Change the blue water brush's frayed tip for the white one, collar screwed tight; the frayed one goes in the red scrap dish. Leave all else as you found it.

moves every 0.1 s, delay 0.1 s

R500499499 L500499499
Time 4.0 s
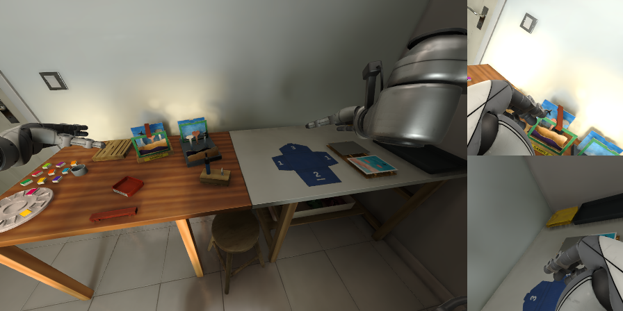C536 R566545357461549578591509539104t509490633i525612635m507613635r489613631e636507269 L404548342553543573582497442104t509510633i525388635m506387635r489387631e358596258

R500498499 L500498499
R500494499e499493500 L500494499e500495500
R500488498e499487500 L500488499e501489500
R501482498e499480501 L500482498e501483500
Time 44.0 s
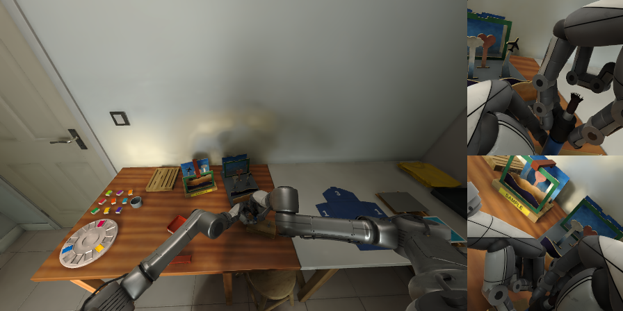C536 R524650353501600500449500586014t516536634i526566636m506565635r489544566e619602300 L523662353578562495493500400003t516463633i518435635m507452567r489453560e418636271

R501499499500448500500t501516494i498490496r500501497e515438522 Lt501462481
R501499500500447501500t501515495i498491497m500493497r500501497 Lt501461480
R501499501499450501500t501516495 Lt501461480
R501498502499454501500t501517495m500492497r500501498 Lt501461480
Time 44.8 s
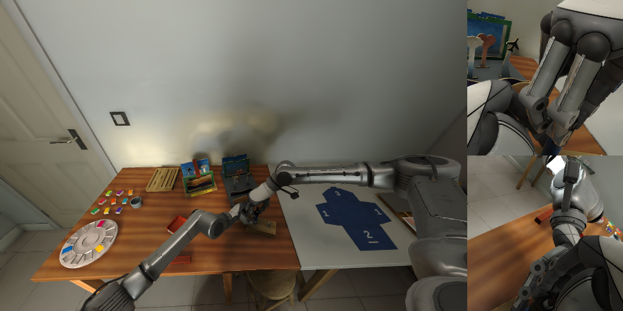C536 R524651353500600501410501456014t516536633i526566635m507565635r489547560e613568323 L523662353578562495493500400003t516463633i518435635m507452567r489453560e418636271

R497498500499442500500t501517495 Lt501462481
R497498499499441499500t501517495e450507529 Lt501462481
R498499499500443499500t501517494 Lt501462481
R498498499500446499500t501517494 Lt501462481
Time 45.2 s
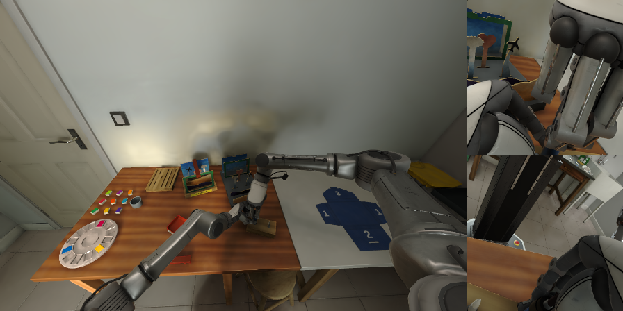C536 R524650353499600501470500405014t516536634i526566635m507565635r489547560e596571333 L523662353578562495493500400003t516463633i518435635m507452567r489453560e418636270

R499498499500453499500t500510497i498494498m500495498e460500517 Lt501462481
R499499499500465498500t500502500i500499500m500499500 Lt501462481
R499499499500480498500t500499500i500501500m500501500 Lt501462481
R500499499500500499500 Lt501462481
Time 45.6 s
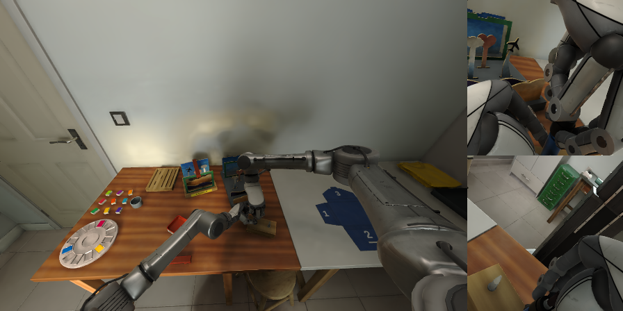C536 R524650353499600500519500402016t516534634i526567635m507566635r489547560e587571337 L523662353578562495493500400003t516463633i518435635m507452567r489453560e418636271

R500499499500518500500i500501500m500501500 Lt501462481
R501499499500534500500t500499500 Lt501462481
R501499499500546500500t499496500i500504500m500504500e531500487 Lt501462481
R501499499500554500500t499496500 Lt501462481
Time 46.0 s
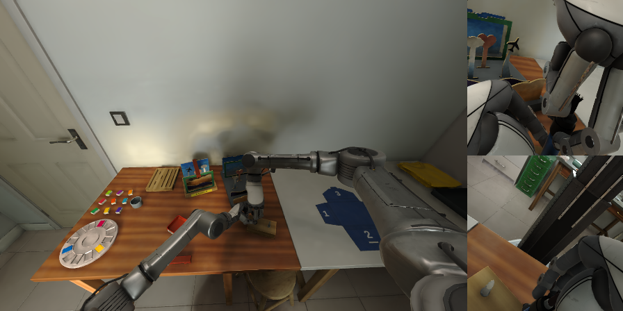C536 R524650353500600500488500401019t516533634i526568635m507568636r489547560e590571336 L523662353578562495493500400003t516463633i518435635m507452567r489453560e418636270

R501499499500558500500m500503499e543497478 Lt501462481
R501499498500559501500r500498504 Lt501462481
R500498498501558501500m500501500r500499505e543490473 Lt501462481
R500498498501555501500r500499506 Lt501462481
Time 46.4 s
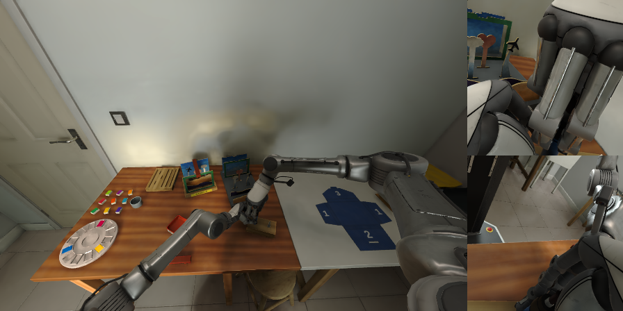C536 R524650353502600500414502449026t515530634i526572635m507572635r489546564e611568324 L523662353578562495493500400003t516463633i518435635m507452567r489453560e417636271

R500498498501552501500i499500500r500499506 Lt501462481
R499499497500549502500e528511472 Lt501462481
R497499496500547502500r500498503e525540465 Lt501462481
R498499496501549502500r500499502e519557461 Lt501462481
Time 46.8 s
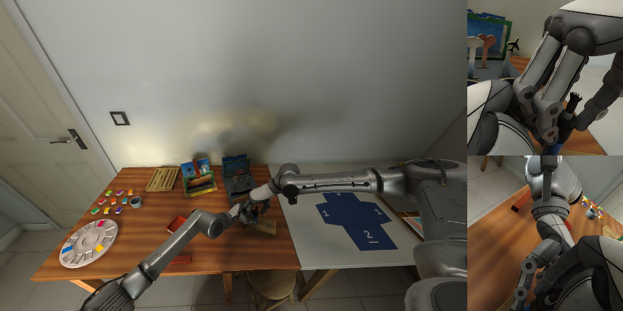C536 R525650353502600499400502508026t515530634i526572635m507572635r489544569e620567317 L523662353578562495493500400003t516463633i518435635m507452567r489453560e418636271

R499499497502553501500e508564463 Lt501462481
R498498498502554501500t500499500 Lt501462481
R497498499502553501500 Lt501462481
R498498499502546500500t500502500i500497500m500497500 Lt501462481
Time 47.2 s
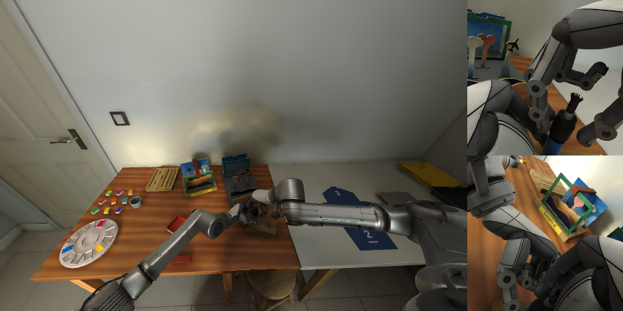C536 R524650353500600499431501573027t515529634i525572635m507572635r489544571e624591303 L522662353578562495493500400003t516463633i518435635m507452567r489453560e417636271

R499499499501534500500t501504500i500495500m500495500 Lt501462481
R499499499501521500500i500495500m500495500 Lt501462481
R499499499501510499500t501503500i500496500m500495500 Lt501462481
R499499499501499499500t500503500i500500499 Lt501461481
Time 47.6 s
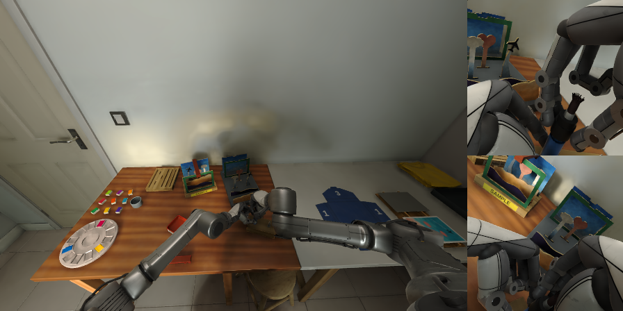C536 R524650353499600500468500595019t516533634i526567636m507568635r489544571e617607299 L523662353578562495493500400003t516463633i518435635m507452567r489453560e418636271

R499499499500489499500t500499500i500499500m500499500 Lt501461481
R500499499500477500500t500506499i499495499m500497499r500500499 Lt501462481
R500499499500464500500t501513496i499491498m499494497r500500497 Lt502461480
R500499499500453500500t502519494i499490497m499491496e522446515 Lt502461480
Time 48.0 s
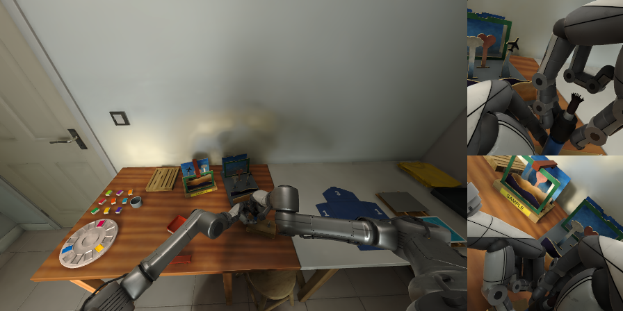C536 R524650353500600500448500585016t516534634i525566636m507566635r489544570e619603300 L523662353578562495493500400003t516463634i518436635m507452567r489453560e418636271

R500499499499446500500t501517494r500500497 Lt502461480
R500498500499445501500t501517494i498489496m500491496r500500497 Lt502461480
R501498501499449501500t501517495r500500497 Lt502461480
R501498501500453501500t501517495m500492497r500501497 Lt502461480
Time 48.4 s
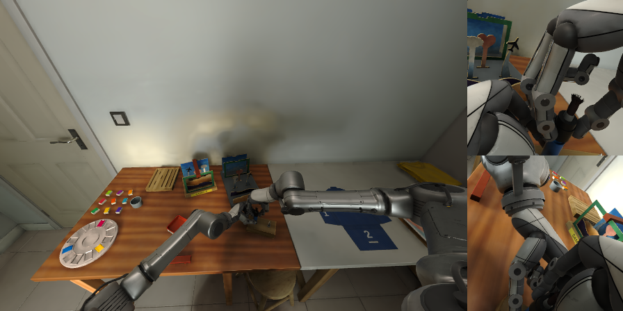C536 R524650353501600500402501519013t516536633i526565635m506564634r489544566e623574312 L523662353578562495493500400003t516463633i518435635m507452567r489453560e417636271

R500498501499453501500t501517494r500501497e476479529 Lt502461480
R499498500499450500500t501517494r500501497 Lt502462481
R498497499499447500500t501517495r500501497 Lt501462481
R498498499499444500500t501516495 Lt501462481
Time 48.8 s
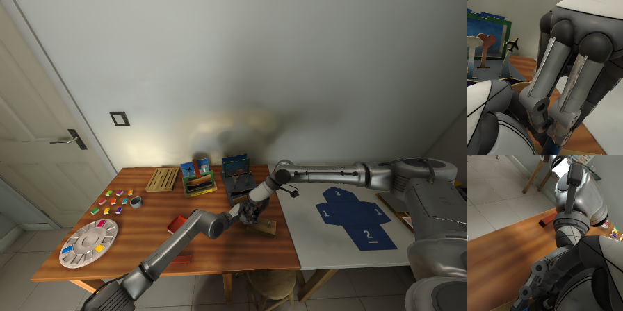C536 R524650353500600501409501460013t516536633i526566635m506565635r489545562e616569320 L523662353578562495493500400003t516463633i518435635m507452567r489453560e418636271

R497498499499442500500t501516494r500501499 Lt501462481
R497498499499441499500t500516495r500501499e449505529 Lt501462481
R498497499500443499500t500516495 Lt502462481
R498496499500447498500t500516495 Lt502462481
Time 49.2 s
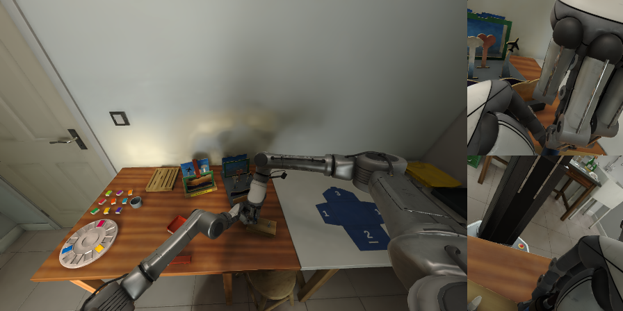C536 R524650353499600500467500406013t516536634i526566635m506565635r489546560e599572331 L523662353578562495493500400003t516463633i518435635m507452567r489453560e418636270

R499496499500457498500t500517495 Lt501462481
R499495499500469498500t500516495e474496511 Lt502462481
R499495499500482499500t500516495 Lt501462481
R499497499500492499500t500516495i498490497m500493497 Lt501462481
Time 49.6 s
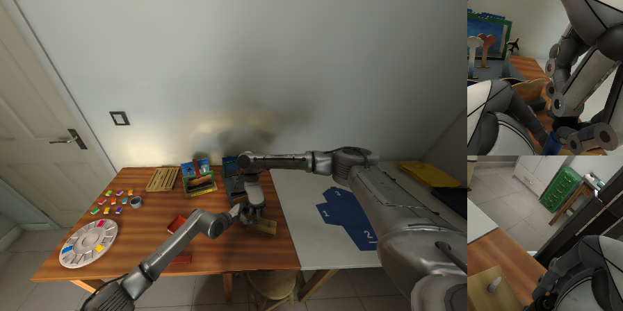C536 R524649353499600500521500402013t516535634i526565635m506565635r489546560e587572337 L523662353578562495493500400003t516463633i518435635m507452567r489453560e418636271

Rt500515495 Lt501462481
R500499499t500515495 Lt502462481
Rt500514495 Lt501463483i507540477
R499494498t500514496i498491497m500494498 Lt500481494i503521492
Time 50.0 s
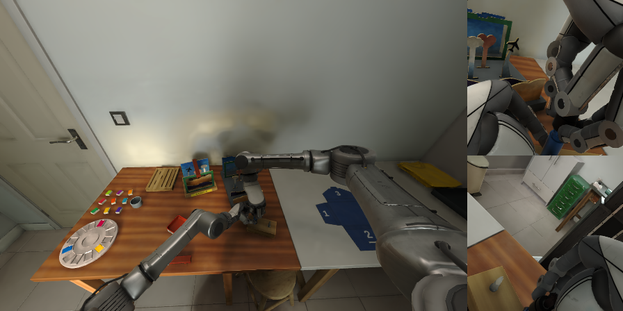C536 R524648353500600500525500403014t516535634i526565635m507565635r489546560e585571338 L523662353578562495493500400003t516463633i518435635m507452567r489453560e418636271

R499486497t500513496 Lt500501500i500501500
R499479497t500514496 Li500499500
R499476498t500514495 Li500499500
R499475498t500514495 Lt500499499i500499499
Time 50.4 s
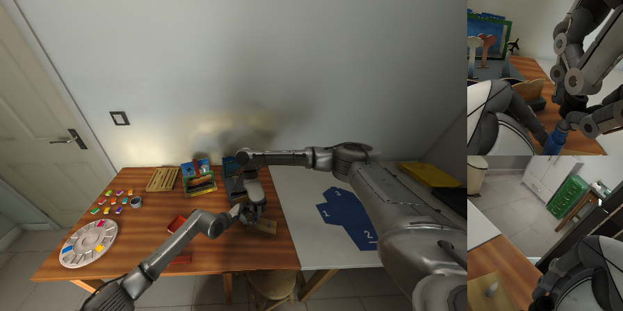C536 R523641353500600500525500403014t516535634i526565635m507565635r489546560e586567338 L523662353578562495493500400007t516465634i517433635m507452567r489453560e418636271

R501476500500501500500t499514495 Lt500501500i500499500
R504479503500505500500t500515495i498490497 Lt499505500i500495500m500500501r500501501
R509483507500511500500t500517495m500492497 Lt499510500i500491500m500501506r500502505
R517488514500518500500t500517494i498489496 Lt499507500i499493500m500500507r500501506
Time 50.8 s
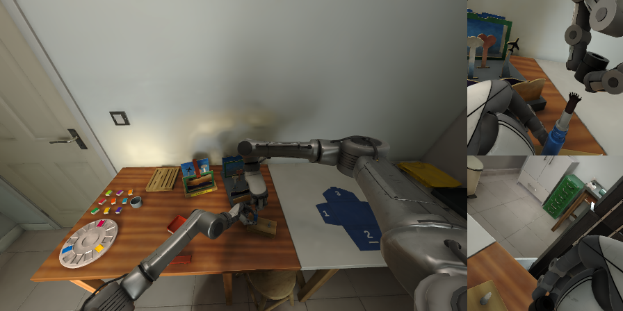C536 R525633354500600500520500402014t516535633i526565635m507565635r489546560e588563338 L523662353578562495493500400011t515468634i517430635m507452568r489454561e418636271

R524493520500524500500t500517494e520494492 Li499497500m500500506r500501506
R529496525500530500500t500517494e523493490 L500493499i499501500m499500506r500501505
R533497527500534500500t500517495i498490497m499493497e525495488 L500485499m499501505r500502504
R534498528500536500500t500517495e525496487 L499477499r500501503
